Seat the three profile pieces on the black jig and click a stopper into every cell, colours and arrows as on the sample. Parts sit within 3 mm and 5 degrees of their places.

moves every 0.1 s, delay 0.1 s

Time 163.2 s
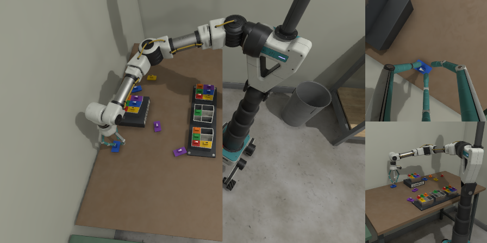C560 R412756364502600500503500400031t500478699i519511699m481511699e468665438

R491527501500504502500
R500516500
hold
R502501500
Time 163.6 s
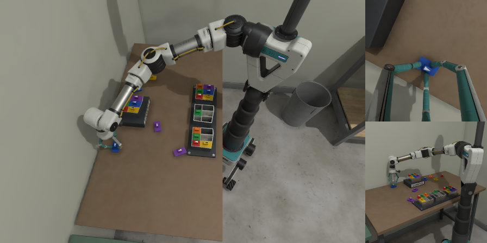C560 R408766364500600500497500400031t500478699i519511699m481511699e471671430

hold
hold
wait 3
R503498501
hold
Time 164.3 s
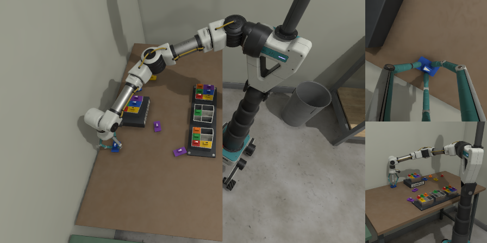C560 R408766364500600500497500400031t500478699i519511699m481511699e471671429

R503498502
hold
hold
hold
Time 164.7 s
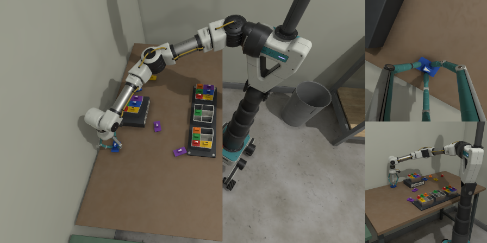C560 R408766364500600500497500400031t500478699i519511699m481511699e471671430

R503498500t500502500i498499500m501499500
Rt500505500i496498500m503498500
hold
Rt500505500i496498500m503498500
Rt500505500i497498500m503498500
